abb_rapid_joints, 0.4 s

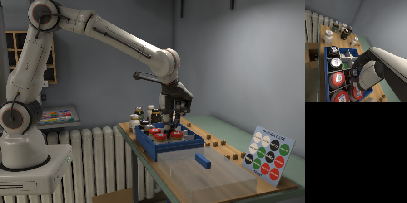R joints 3 14 104 25 65 -108, 598 107 114, -2 0 -100, 42 91 -1, 33, tips 21 37 176, 34 92 178, 8 92 177, -14 61 80, -31 60 72. Torso joints 468. Base. Camera 492 -1003 446, 3 98 -21, 100 -3 -1
MoveAbsJ [2.7,14.1,103.7,24.8,65.4,-107.8], vmax, fine, tool0;
g_MoveTo 33.4;
Set_thumb [20.9,37.4,176.5];
Set_index [34.2,92.3,178.4];
Set_middle [8.3,91.9,177.4];
Set_ring [-14.2,61.1,79.5];
Set_little [-31.4,59.7,72.0];
Set_torso [468.5];
Set_base [0.0,0.0,0.0];

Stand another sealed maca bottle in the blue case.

MoveAbsJ [2.7,15.0,104.9,26.5,63.2,-109.0], vmax, fine, tool0;
g_MoveTo 19.9;
Set_thumb [21.3,39.3,176.0];
Set_index [33.6,91.4,177.6];
Set_middle [8.4,91.5,177.0];
Set_ring [-14.4,61.5,79.4];
Set_little [-30.4,58.9,72.8];
Set_base [-0.1,0.0,0.0];
